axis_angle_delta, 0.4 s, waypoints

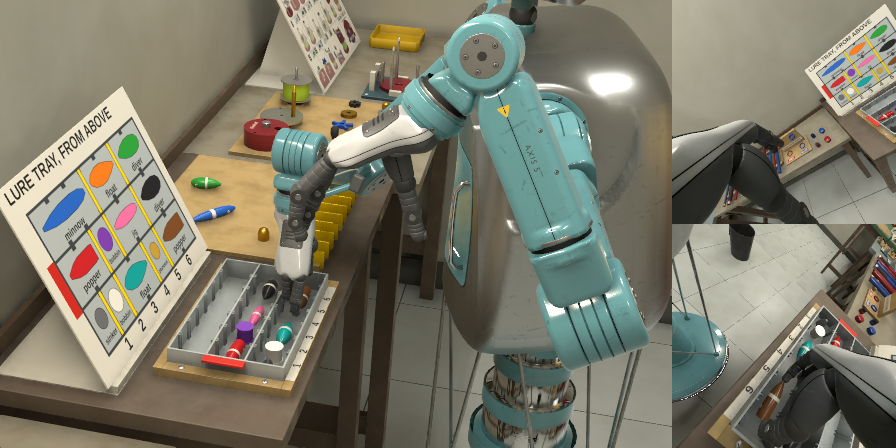R 370 -3 35, -9 -42 -90, 20 88 -43, 40, tips 15 9 124, 15 84 125, 7 43 73. L 309 475 389, 0 0 -100, -100 0 0, 96, tips 15 12 123, 21 -106 124, 4 -106 125. Base. Camera 352 1483 900, -2 -89 -45, -100 -1 5

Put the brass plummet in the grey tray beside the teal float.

right position: -0.2 -0.8 0.0; gripper: 4.0; thumb: -0.1 -0.2 0.0; index: 0.0 0.0 0.0; middle: 0.0 0.0 0.1
left position: 0.0 -0.1 0.0; rotation: 0.31 0.73 0.60 0.1
base: 0.0 0.0 0.0
